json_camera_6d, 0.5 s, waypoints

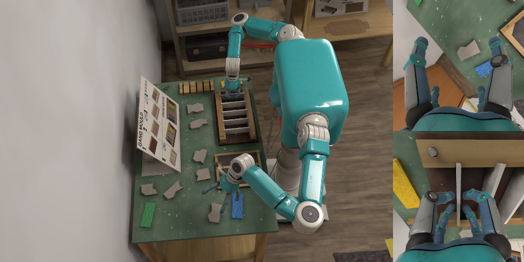R 191 -194 1901, 7 60 80, -67 62 -40, 24, tips 0 -19 123, 19 0 123, 0 19 123, -18 0 123. L 100 266 1465, -33 67 67, -1 -71 70, 126, tips 0 73 123, 73 0 123, 0 -73 123, -73 0 123. Base. Camera 1509, -11 -56 -82
{"right": {"position": [0.191, -0.194, 1.901], "rotation": [0.735, 0.510, -0.446, -0.674, 0.619, -0.403], "gripper": 0.024, "thumb": [0.000, -0.019, 0.123], "index": [0.019, 0.000, 0.123], "middle": [0.000, 0.019, 0.123], "ring": [-0.018, 0.000, 0.123]}, "left": {"position": [0.100, 0.266, 1.465], "rotation": [-0.943, -0.225, -0.245, -0.013, -0.710, 0.704], "gripper": 0.126, "thumb": [0.000, 0.073, 0.123], "index": [0.073, 0.000, 0.123], "middle": [0.000, -0.073, 0.123], "ring": [-0.073, 0.000, 0.123]}, "base": [0.000, 0.000, 0.000]}

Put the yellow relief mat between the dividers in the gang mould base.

{"right": {"position": [0.185, -0.236, 1.872], "rotation": [0.743, 0.520, -0.421, -0.668, 0.611, -0.424], "gripper": 0.067, "thumb": [0.000, -0.043, 0.123], "index": [0.043, 0.000, 0.124], "middle": [0.000, 0.043, 0.124], "ring": [-0.043, 0.000, 0.123]}, "left": {"position": [0.100, 0.266, 1.465], "rotation": [-0.943, -0.225, -0.245, -0.013, -0.711, 0.704], "gripper": 0.126, "thumb": [0.000, 0.073, 0.123], "index": [0.073, 0.000, 0.123], "middle": [0.000, -0.073, 0.123], "ring": [-0.073, 0.000, 0.123]}, "base": [0.000, 0.000, 0.000]}
